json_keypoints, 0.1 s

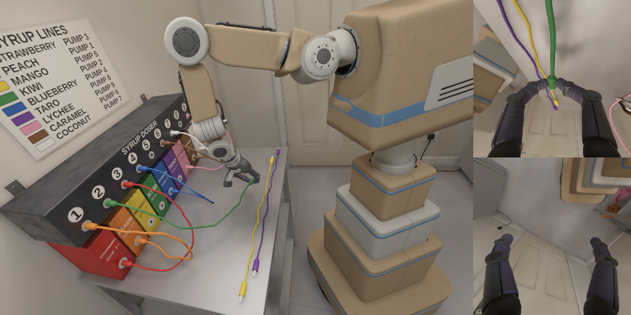R 272 -345 285, 0 0 -100, 0 100 0, 126, tips 0 -74 146, 0 74 147. L 119 481 75, 21 -32 -92, 67 73 -10, 9, tips 0 13 145, 0 -12 146. Base. Camera -477 569 609, 82 -8 -57, -25 -94 -22
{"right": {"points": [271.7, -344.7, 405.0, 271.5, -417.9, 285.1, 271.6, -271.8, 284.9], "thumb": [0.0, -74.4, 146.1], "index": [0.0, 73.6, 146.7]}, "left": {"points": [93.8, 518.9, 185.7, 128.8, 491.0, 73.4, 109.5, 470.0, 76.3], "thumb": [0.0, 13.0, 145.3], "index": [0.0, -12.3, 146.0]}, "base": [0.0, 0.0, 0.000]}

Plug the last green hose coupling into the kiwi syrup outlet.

{"right": {"points": [271.5, -344.9, 404.9, 271.3, -418.0, 284.9, 271.5, -271.9, 284.9]}, "left": {"points": [75.3, 533.1, 207.0, 102.7, 510.4, 92.0, 91.6, 493.9, 94.3], "thumb": [0.0, -1.0, 139.3], "index": [0.0, 9.7, 136.0]}, "base": [0.0, -0.1, 0.000]}
